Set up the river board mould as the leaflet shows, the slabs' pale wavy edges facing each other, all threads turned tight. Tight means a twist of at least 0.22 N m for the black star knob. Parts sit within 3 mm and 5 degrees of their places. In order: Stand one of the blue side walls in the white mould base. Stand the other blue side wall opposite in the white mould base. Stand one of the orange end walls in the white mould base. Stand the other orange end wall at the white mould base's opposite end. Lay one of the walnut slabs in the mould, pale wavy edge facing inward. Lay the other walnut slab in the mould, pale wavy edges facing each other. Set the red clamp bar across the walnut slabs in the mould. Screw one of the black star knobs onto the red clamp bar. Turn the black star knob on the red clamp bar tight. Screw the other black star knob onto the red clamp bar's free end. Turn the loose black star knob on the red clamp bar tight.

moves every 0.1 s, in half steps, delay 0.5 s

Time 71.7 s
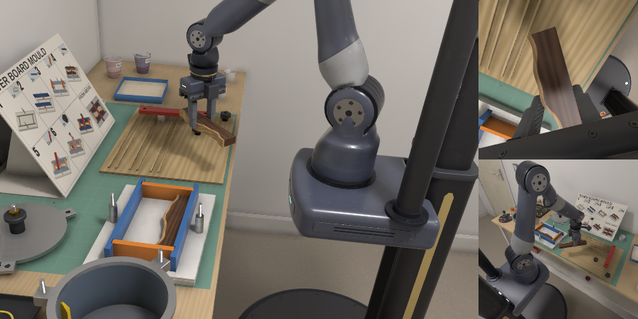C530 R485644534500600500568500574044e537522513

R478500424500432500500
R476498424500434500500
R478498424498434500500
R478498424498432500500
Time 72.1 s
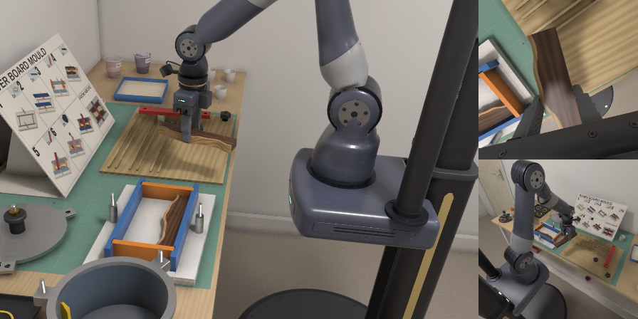C530 R479644517500600501522499598044e535523507

R478498426500434500500
R476500426500434500500
R478500424498432500500
R478498424498434500500
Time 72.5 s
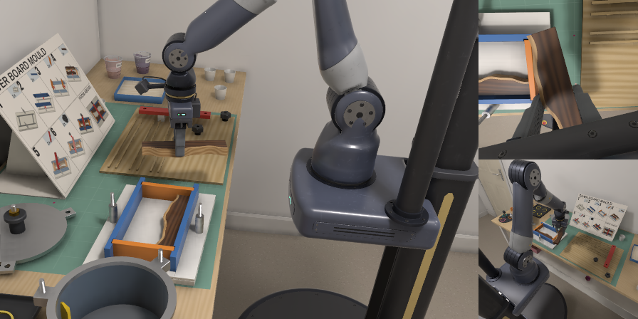C530 R474644500500600501470499595044e531524500

R478500426500434502500
R480506431500438500500
R483516439500446500500
R489538459498462500500
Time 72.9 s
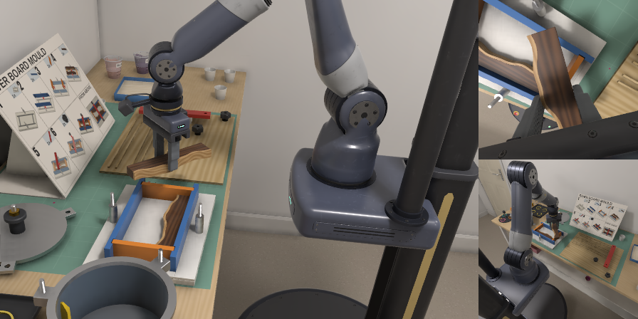C530 R469644483500600500426500568044e527527492

R494556476498478500500
R497552490
R500536498500498502500
R502516502
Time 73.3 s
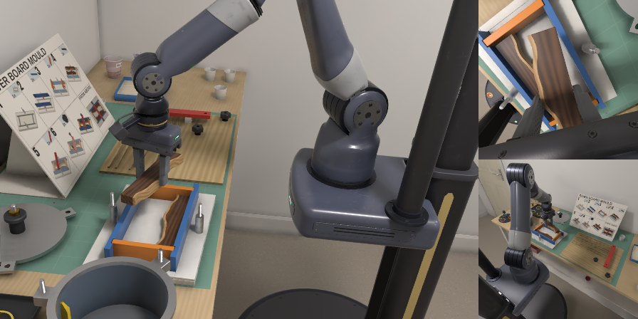C530 R464645466500600501403500526044e523531485

hold
hold
hold
hold
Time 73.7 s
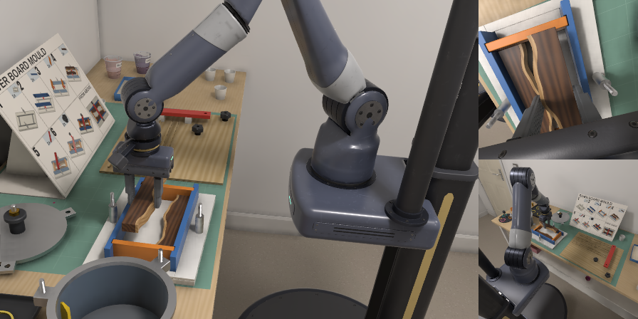C530 R462656461500600500401500511044e516536481

R502498504
hold
R500496504
hold
R502498502
hold
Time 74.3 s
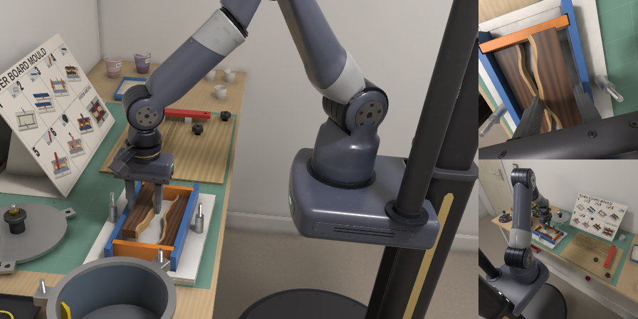C530 R463657461499600500401499511044e516536481

R502500502
R502504502
R502508502500498498500
R502510500
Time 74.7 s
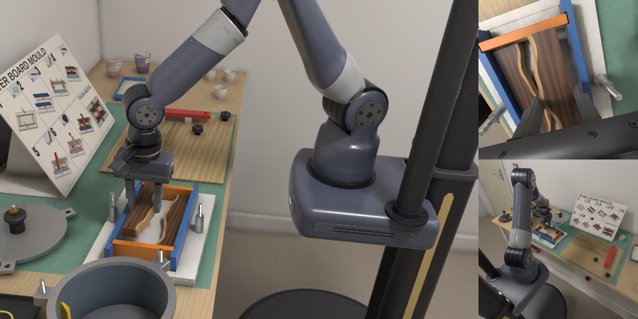C530 R463657462499600500401499511044e516536482

R500508500
R502508502
R502508502
R502510502
R500508502
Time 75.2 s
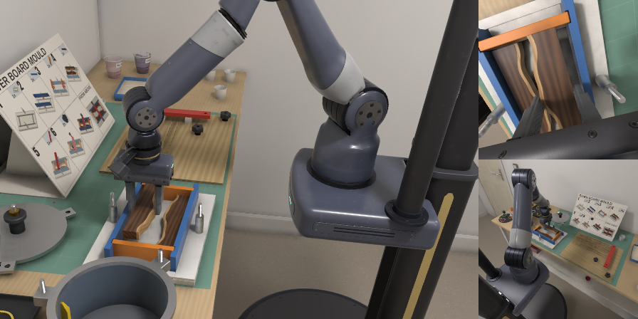C530 R463659462500600500401500510044e515537481

R500508502
R502508502
R502510502
R502510500
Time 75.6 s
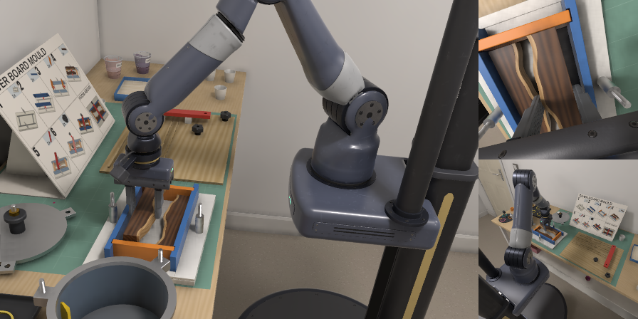C530 R463661462500600500401500510044e514538481

R502508500
R502508502
R502508502
R500508502
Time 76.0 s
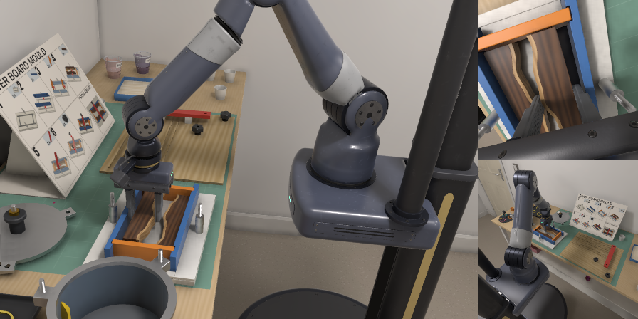C530 R463664462500600500401500510044e512540480

R500508502
R502508502
R502508502
hold
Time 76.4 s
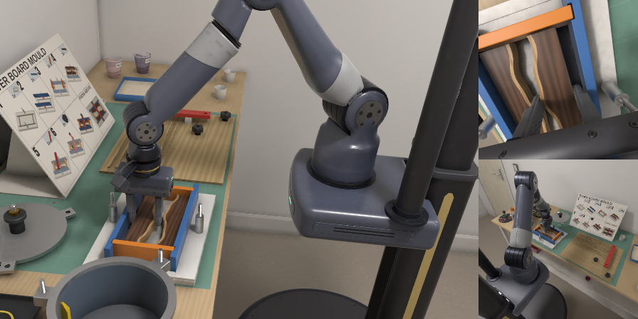C530 R463666462500600500401500510044e511541480

R502498502
hold
hold
hold
